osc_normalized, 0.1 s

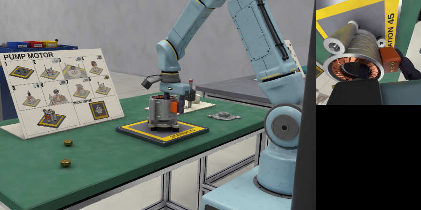R 497 -12 94, 0 2 -100, -100 0 0, 51. Camera -304 899 382, 66 -71 -23, -73 -69 2

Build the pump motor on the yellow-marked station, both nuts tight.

[-0.001, -0.002, -0.028, 0.000, 0.000, 0.000, -0.16]
